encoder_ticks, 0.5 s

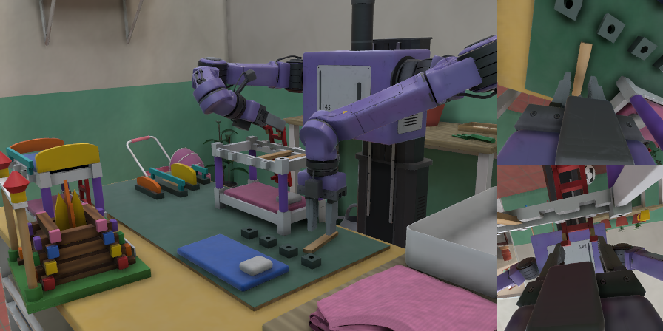R joints 96 24 81 87 34 -148 130, 340 -63 233, -90 -2 -44, 2 -100 0, 64. L joints 112 54 51 116 -65 -78 94, 446 230 49, 0 0 -100, 27 -96 0, 35. Torso joints 682. Base. Camera 1152 918 440, -58 -78 -25, -80 60 -3
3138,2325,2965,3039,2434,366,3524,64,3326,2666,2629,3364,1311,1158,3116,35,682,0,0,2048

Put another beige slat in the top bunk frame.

3117,2341,3002,3066,2307,422,3490,55,3291,2650,2615,3347,1269,1203,3109,35,682,0,0,2048
